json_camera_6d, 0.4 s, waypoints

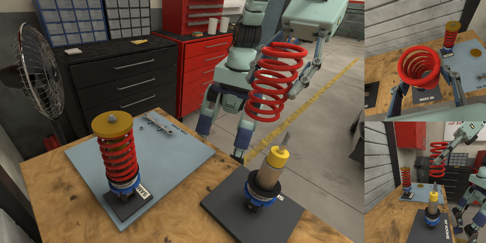R 190 -84 392, -51 86 5, -70 -45 56, 80. Base. Camera 552, 5 -81 -59
{"arm": {"position": [0.190, -0.084, 0.392], "rotation": [-0.501, -0.251, -0.828, -0.698, -0.449, 0.558], "gripper": 0.080}, "base": [0.000, 0.000, 0.000]}

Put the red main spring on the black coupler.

{"arm": {"position": [0.239, -0.057, 0.346], "rotation": [-0.488, -0.252, -0.836, -0.713, -0.438, 0.548], "gripper": 0.070}, "base": [0.000, 0.000, 0.000]}
